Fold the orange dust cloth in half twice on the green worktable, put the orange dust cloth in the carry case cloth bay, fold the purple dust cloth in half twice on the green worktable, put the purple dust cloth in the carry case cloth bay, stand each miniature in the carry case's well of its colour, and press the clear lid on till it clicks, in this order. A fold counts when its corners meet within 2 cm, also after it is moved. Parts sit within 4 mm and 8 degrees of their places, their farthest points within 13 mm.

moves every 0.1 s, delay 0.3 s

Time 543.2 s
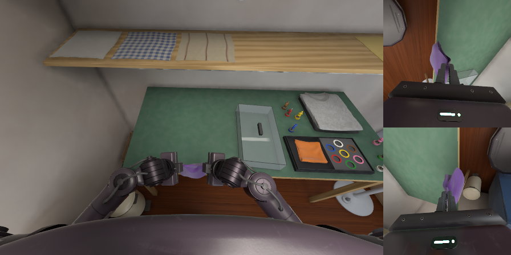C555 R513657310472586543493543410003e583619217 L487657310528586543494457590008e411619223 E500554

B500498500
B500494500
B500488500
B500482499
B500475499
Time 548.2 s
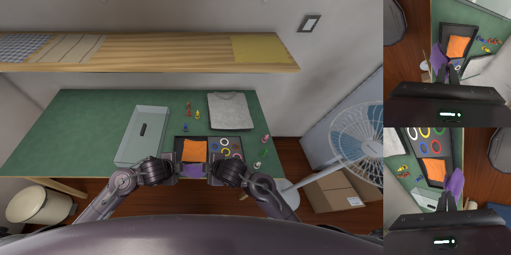C555 R513657310472586543493543410003e583619217 L487657310528586543494457590008e411619223 E500554

R501507548 L501507548
R501507552499500500500 L501507551
R501506552 L501507551499500500500
R500506551 L501506551
R501506551 L502506550500501500500
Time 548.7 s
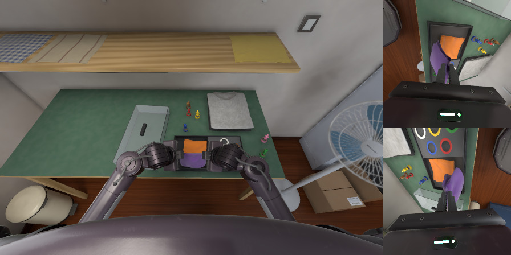C555 R513660326472586543493543410003e570625227 L487659326528586543494457590008e423624233 E500554

R501505551 L502506550
R500507548500501500500 L501508547
R500519531e498492529 L501519530
R499529510500500499500 L500530509
R498531488 L498532487
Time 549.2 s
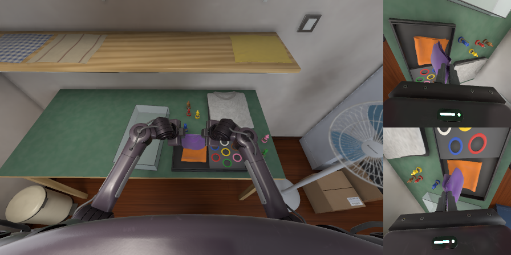C555 R513664356471586542493542410003e561624255 L488664357528587541495458591008e432622260 E500554

R497528473500500500500 L497530473500500500500
R496528468 L497528468e491506478
R496528470 L497528470
R497528473 L497528472
R496526474 L496526474499501500500
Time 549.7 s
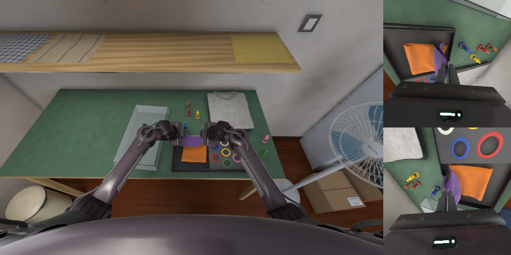C555 R513680354472587542492541409003e566625250 L487680355528587541494459591008e428623254 E500554

R497525475499500500500 L496526474
R497524475 L497525474
R497522476 L497522477
R498518480 L497518481
R499510489 L499510488
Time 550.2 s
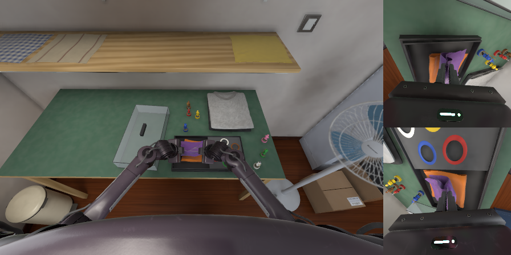C555 R511693341472587541493541409003e570625243 L486693342529587540495460591008e423623246 E500554

hold
R500502498
hold
hold
hold
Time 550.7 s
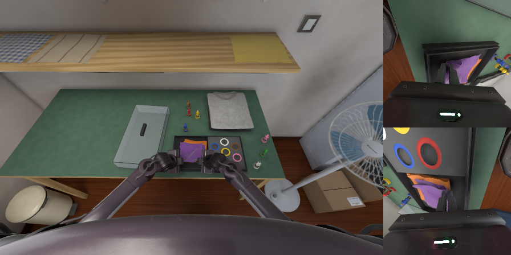C555 R510701334472587541492541409003e571625239 L485701334529587540495459591008e421623242 E500554

hold
R500501496499499500527
R500501495
R500500496
R500497498499500499517
R500485500
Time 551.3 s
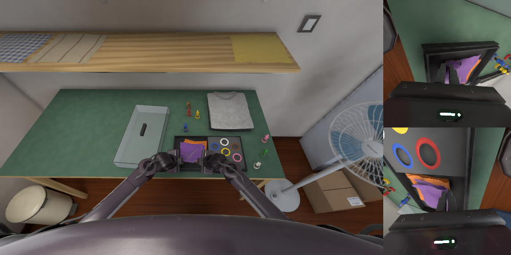C555 R510701333471587541493541409003e572625239 L485701334529587540495460591008e421623242 E500554

R499476504499499499480 L500500499
R497481520495494497500
R495490537491490494484e469499549
R494500544489489493500e463492562
R494506541489489493500
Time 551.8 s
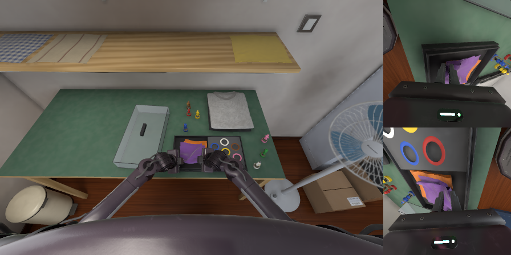C555 R510695335472588538495538408010e572625239 L484701334529587540495460591008e421623242 E500554

R497509531490493495500
R500511521493498497500
R504512510496500498500
R508511503
R509509500
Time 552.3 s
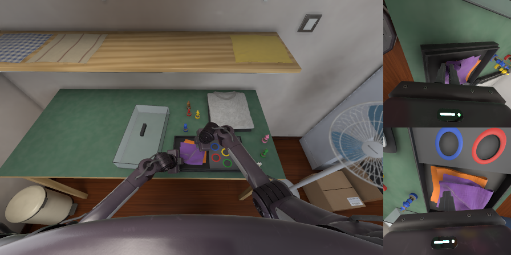C555 R508698356478596515515518403000e555617271 L485701333529587540495460591008e421623241 E500554

R509506499
R509503499
R509500499
R505490499
R499480498501499500500
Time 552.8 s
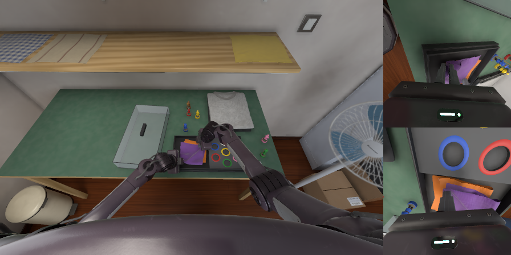C555 R511703357479597514515517403000e554615275 L485701334529587540495460591008e421623242 E500554

R483480494503494503500
R470485490505489506500
R468491489505488506500
R475495492504491505500
R487498495502495503500
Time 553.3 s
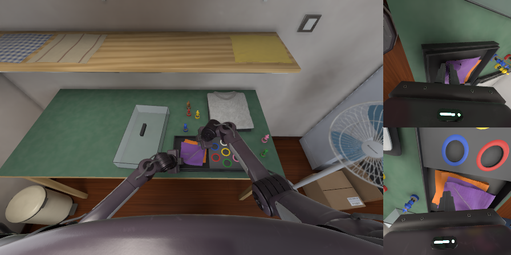C555 R508696356475596515520521404000e556617272 L485701334529587540495460591008e421623242 E500554

R496499498
hold
hold
R501499499
hold
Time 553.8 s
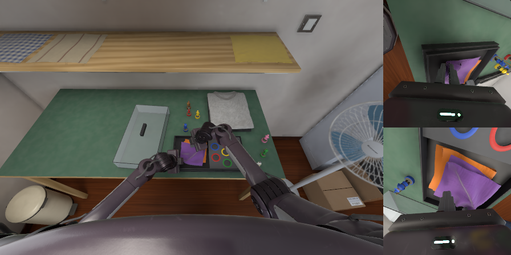C555 R499694353468593517530527408000e555618270 L485701334529587540495460591008e421623242 E500554

hold
R493500498502497502500 L500499499502500498500
R484501497503493503500 L500499499504500497500
R477503496504490503500 L500499499503500498500
R474506496505489503500 L500499499501500499500
R481512497503493503500
R490516500501497502500
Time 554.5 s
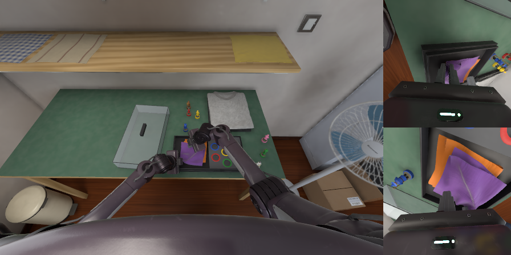C555 R493695353463591517537531413000e553617271 L485701334531585543494457590008e420623240 E500554

R497515500
R499509500
R500503501
R501500503
R501500505
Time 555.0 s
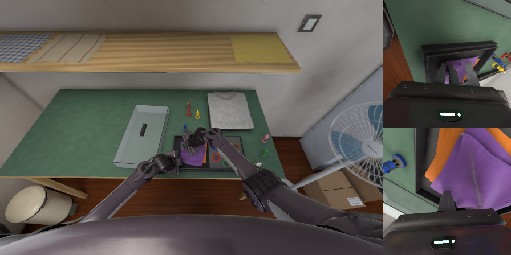C555 R487703353459590517542535416000e549615275 L485701334531585543494457590008e420623240 E500554

R501500506
R500500505 L501500500
R501500505
hold
hold
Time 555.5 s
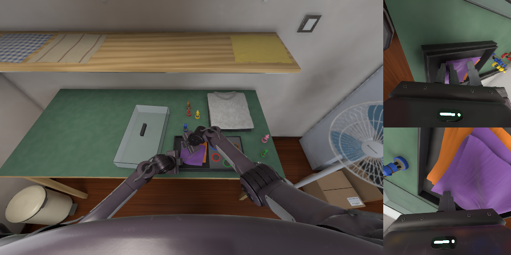C555 R487703355459590517542535416000e548613278 L485701334531585543494457590008e420623241 E500554

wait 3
L500499497500500500522
L500500496
hold
L501498497
L501492497
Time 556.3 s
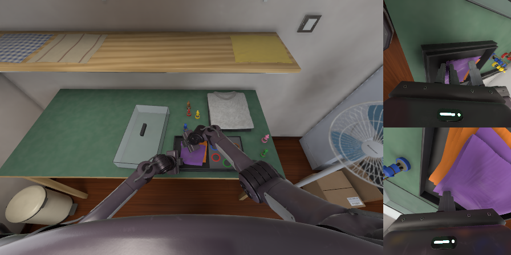C555 R487703356459590517542535416000e547611280 L485701334532584543494456590008e420623240 E500554

R501500499 L500485498
L500483497
L500484497
L501490498
hold
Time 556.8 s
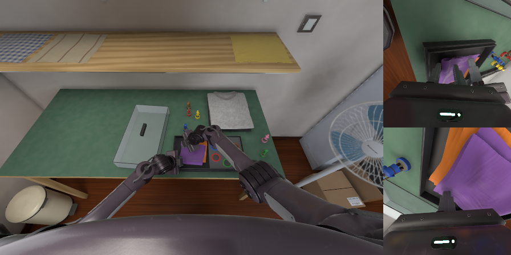C555 R487703357459590517542535416000e547611280 L485698333532585543494456590030e418623239 E500554

hold
hold
hold
R503489499499502499500
R508479500498505498500
R524480502496511495500e510508490
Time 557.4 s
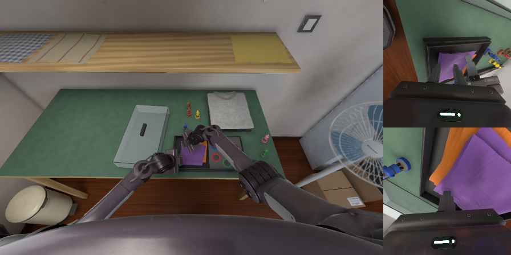C555 R487703357459590517542535416000e547611280 L485694332531585543494457590030e417622238 E500554

R540487503493517493500 L500499501499500500493
R548491505492519492500 L498500509496500503500
R548494506493519492500 L496500520491500505480
R540496505494516494500 L493500532486500508500
R528497503496512495500 L492500538484501509476
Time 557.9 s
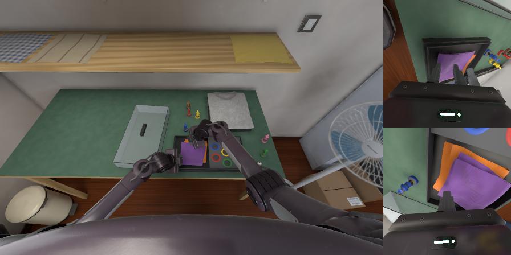C555 R499695358470594516527524407000e552615275 L484694333531585542494458591030e418623238 E500554

R515498501498507497500 L493503536484501509500
R505499499 L494506531485500507495
L496508523489500505500
R499498498 L498509516492501503500
L498506507496500502500
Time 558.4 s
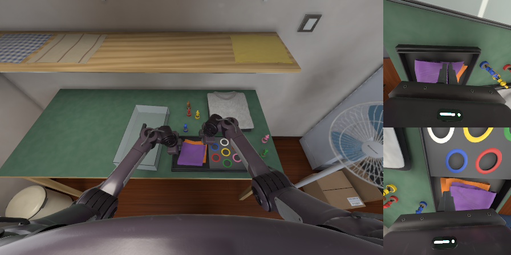C555 R515694360483598514506515401000e555615274 L481696351518597517499483599000e433621262 E500554

L499500501499500501500
hold
hold
hold
hold
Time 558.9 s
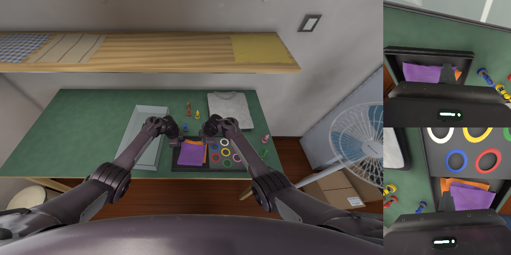C555 R515693360483598514506515401000e556615274 L480698357514599507500493600000e441612279 E500554

hold
hold
R499499498 L498499498
hold
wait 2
L501506499499500502500
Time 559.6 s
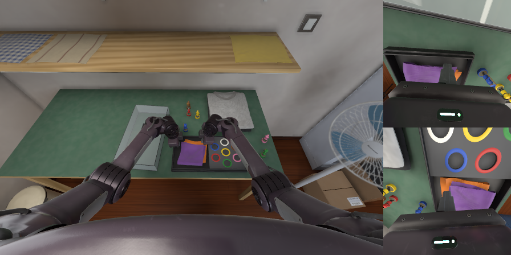C555 R514693360483597514507515401000e555615274 L479699357514599507500493600000e441612278 E500554

L501513499497500504500
L501513499498500504500
L501510498499500502500
L502506497
L503500498
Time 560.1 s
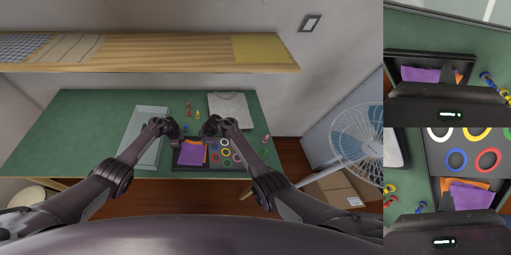C555 R514694360483598514506515401000e555615274 L480703357510599504501496600000e444609282 E500554

L504497498
L504496498
L504496497500500501500
L504495497
L504496497
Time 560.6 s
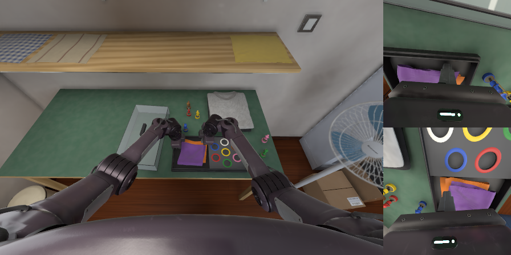C555 R515693360483597514507515401000e555615274 L481705357509600503500496600000e446608283 E500554

L504497497
L503497497
hold
hold
hold
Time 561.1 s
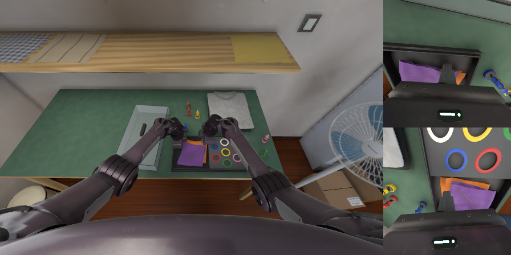C555 R515693360483597514507515401000e555615274 L483704356508600503501497600000e447609283 E500554

hold
L501496498500500496500
L502494497500500493500
L502493496500500492500
L501493497500500492500
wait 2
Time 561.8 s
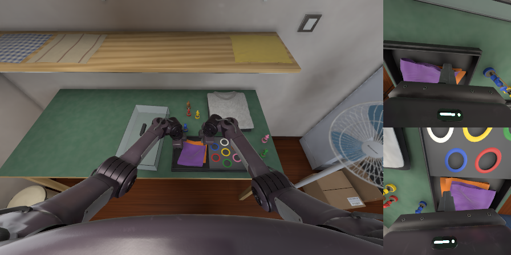C555 R514693360483597514507515401000e555615274 L484702356515599503500497600000e445611281 E500554

L501499498
hold
hold
hold
L500499496
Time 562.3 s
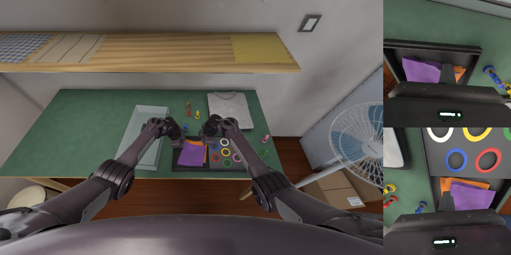C555 R515694360483598514507515401000e555615274 L484701356520598503500497600000e444611280 E500554

L500499494
L499499494
L499499494
L499499494
L500499494
hold
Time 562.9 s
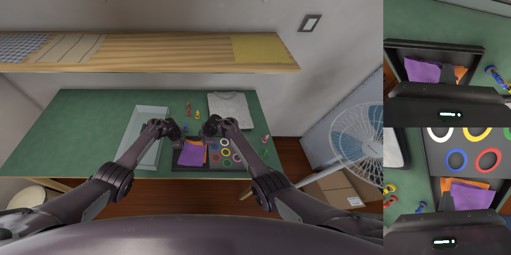C555 R514693360483597514507515401000e555615274 L485701354520598503500497600000e443613278 E500554

L500499498
hold
hold
hold
hold
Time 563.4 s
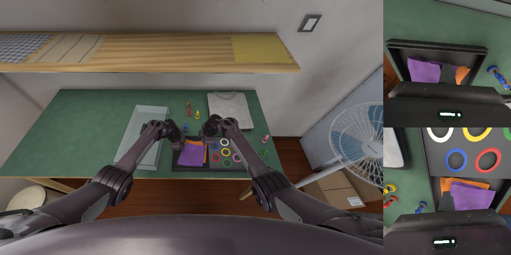C555 R515693360483597514507515401000e555615274 L485701353520598503500497600000e443613277 E500554

L499502499500500501500
L497505499500500502500
R500499499 L496506499501500504500
L495505499501500505500
L494504498500500505500
L493502498500500505500
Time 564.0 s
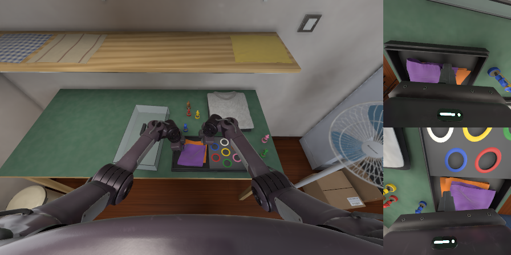C555 R515693360483598514507515401000e555615274 L484703353518598503500497600000e443613278 E500554

L493501499500500504500
L493498499500500503500
L495492497500500501500
L497486496500500498500e497506493
L499483497500500495500e497505492
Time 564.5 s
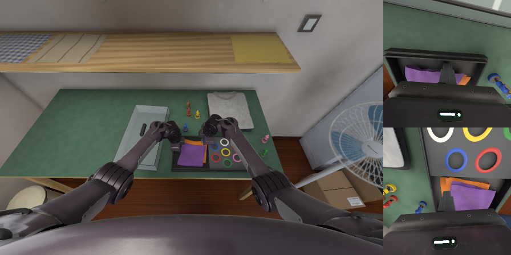C555 R514693360483597514507515401000e555615274 L480705353510599503501497600000e443612278 E500554

L500483498500500493500
L500489499500500495500
L500497499500500498500
hold
L500499499
